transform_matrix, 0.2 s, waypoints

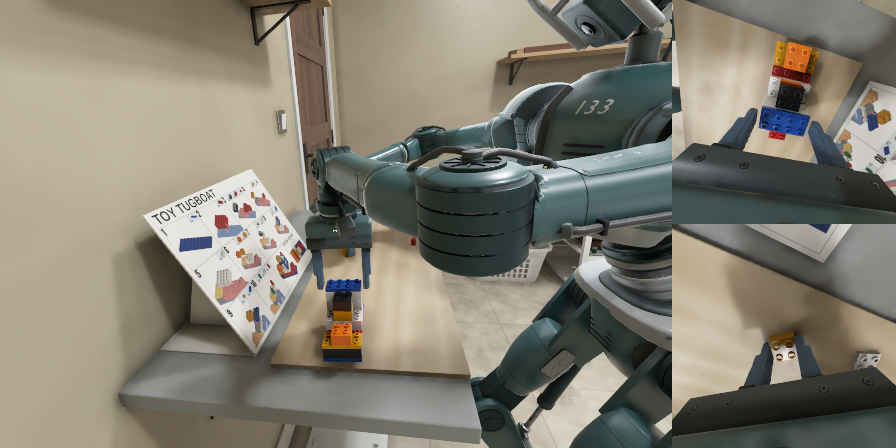R 496 -298 28, 1 0 -100, 48 -88 1, 31. L 486 32 107, 0 0 -100, 100 -3 0, 72. Base. Camera 437 571 401, 9 -94 -32, -99 -7 -7
right matrix: 0.877 0.481 0.010 0.496 0.481 -0.877 -0.001 -0.298 0.008 0.006 -1.000 0.028; gripper: 0.031
left matrix: 0.025 1.000 0.000 0.486 1.000 -0.025 0.000 0.032 0.000 0.000 -1.000 0.107; gripper: 0.072
base: 0.000 0.000 0.000

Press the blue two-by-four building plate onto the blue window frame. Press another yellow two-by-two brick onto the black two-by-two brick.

right matrix: 0.855 0.519 0.010 0.495 0.519 -0.855 0.000 -0.285 0.008 0.006 -1.000 0.042; gripper: 0.020
left matrix: 0.025 1.000 0.000 0.485 1.000 -0.025 0.001 0.032 0.001 0.000 -1.000 0.119
